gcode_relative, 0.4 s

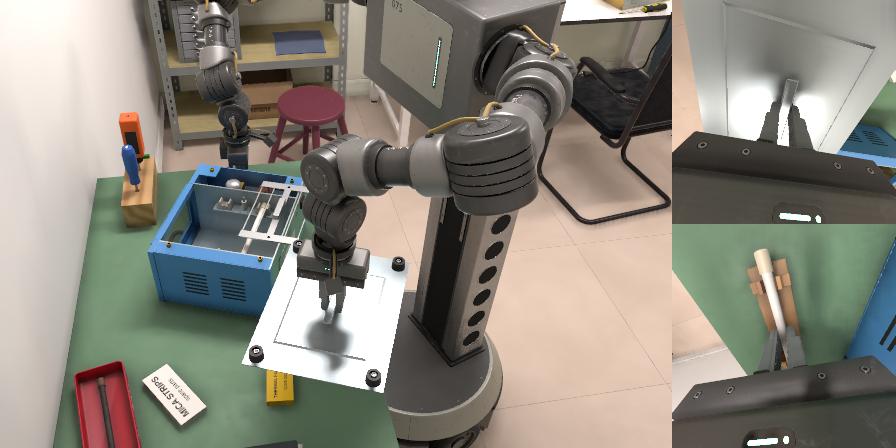R 389 -326 28, 0 0 -100, 41 91 0, 10. L 472 290 215, 0 0 -100, 73 -68 0, 14. Base. Camera 838 907 1040, -38 -64 -67, -87 50 2

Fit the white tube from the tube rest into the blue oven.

T1 G91 G1 X0.5 Y-0.2 Z30.5 A-0.1 B0.0 C0.0 S7.1
T2 G91 G1 X0.0 Y0.0 Z0.0 A0.0 B0.0 C0.0 S0.0
